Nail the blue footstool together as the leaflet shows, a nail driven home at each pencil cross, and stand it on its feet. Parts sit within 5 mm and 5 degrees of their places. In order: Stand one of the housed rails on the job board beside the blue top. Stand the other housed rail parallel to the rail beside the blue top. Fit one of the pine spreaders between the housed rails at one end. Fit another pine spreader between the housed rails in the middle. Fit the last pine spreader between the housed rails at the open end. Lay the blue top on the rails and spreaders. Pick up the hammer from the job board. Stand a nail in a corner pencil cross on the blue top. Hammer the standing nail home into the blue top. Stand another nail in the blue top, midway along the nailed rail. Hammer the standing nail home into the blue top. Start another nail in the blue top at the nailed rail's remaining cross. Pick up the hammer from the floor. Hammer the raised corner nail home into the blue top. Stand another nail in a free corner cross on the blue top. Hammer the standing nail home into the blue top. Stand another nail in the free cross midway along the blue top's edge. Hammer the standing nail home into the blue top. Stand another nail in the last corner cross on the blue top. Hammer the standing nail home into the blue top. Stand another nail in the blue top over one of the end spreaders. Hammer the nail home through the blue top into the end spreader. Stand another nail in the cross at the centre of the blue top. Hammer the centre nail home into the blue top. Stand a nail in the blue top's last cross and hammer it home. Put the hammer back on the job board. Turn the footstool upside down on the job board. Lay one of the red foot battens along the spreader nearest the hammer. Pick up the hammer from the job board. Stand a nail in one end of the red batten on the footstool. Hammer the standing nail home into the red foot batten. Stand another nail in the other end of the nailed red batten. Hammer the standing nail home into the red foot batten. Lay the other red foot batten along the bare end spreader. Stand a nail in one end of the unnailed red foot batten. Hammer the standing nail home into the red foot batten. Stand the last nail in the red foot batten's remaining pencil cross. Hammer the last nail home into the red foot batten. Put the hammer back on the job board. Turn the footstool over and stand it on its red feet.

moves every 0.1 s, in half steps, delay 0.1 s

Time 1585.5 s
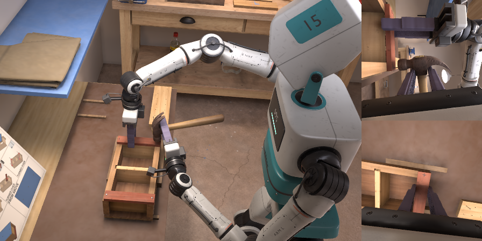C542 R471764509499600497504503600034e537681545 L499733513477480595502402480032e570766403

L508418491510500520500
L492618513479502467500
L481736527462500432500
L496574508491500480500
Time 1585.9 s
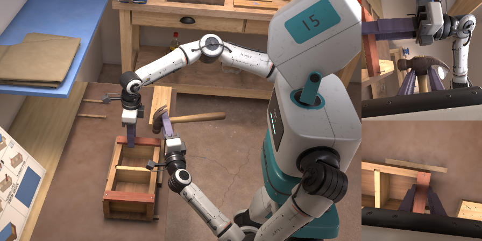C542 R471764509499600497504503600034e537681545 L498742515475489596488402486034e569765401

L516368484520500544500
L511334482528500550500e492502528
L506418492512500519500
L490620514481500466500
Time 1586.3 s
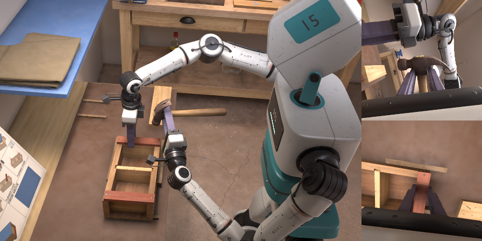C542 R471764509499600497504503600034e537682545 L500722512479474594511404475032e569765404

L483736526462500432500
L495574506490500480500
L514368483520500544500
L513334481528500550500e492502528
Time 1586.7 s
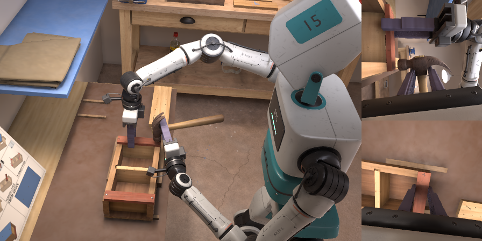C542 R471764509499600497504503600034e537681545 L499733513477480595502402480032e571766403

L508420491510500520500
L489618512479500467500
L483736526461500430500
L496574508491500478500
